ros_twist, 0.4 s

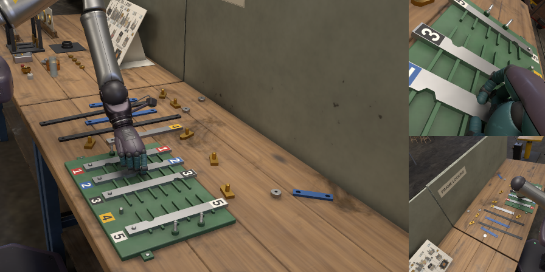R 414 -345 11, 8 -6 -99, -9 -99 6, 9, tips 16 30 107, 18 63 108, 6 45 63, -11 43 56, -22 42 51. Base. Camera -24 -1387 702, 47 76 -45, 86 -51 5

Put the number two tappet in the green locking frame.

twist: {linear: {x: 0.000, y: 0.000, z: 0.000}, angular: {x: 0.00, y: 0.00, z: 0.00}}
gripper: {position: 0.026}
thumb: {thumb_x: -0.003, thumb_y: -0.030, thumb_z: 0.000}
index: {index_x: -0.003, index_y: 0.035, index_z: -0.002}
middle: {middle_x: 0.000, middle_y: -0.003, middle_z: 0.018}
ring: {ring_x: 0.001, ring_y: -0.006, ring_z: 0.010}
little: {little_x: -0.001, little_y: 0.000, little_z: 0.007}
cmd_vel: {linear: {x: 0.000, y: 0.000}, angular: {z: 0.000}}
